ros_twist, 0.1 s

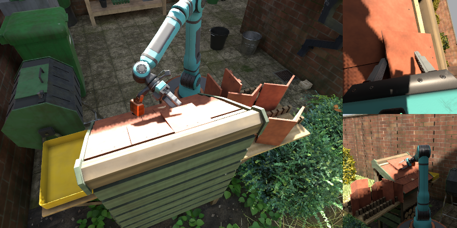R 650 198 971, 8 89 -44, 32 40 86, 75. Base. Camera 1204 502 1630, -57 -34 -75, -51 86 0

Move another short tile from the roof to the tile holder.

twist: {linear: {x: -0.014, y: -0.011, z: 0.018}, angular: {x: 0.42, y: -0.51, z: -0.28}}
gripper: {position: 0.072}
cmd_vel: {linear: {x: 0.000, y: 0.000}, angular: {z: 0.00}}
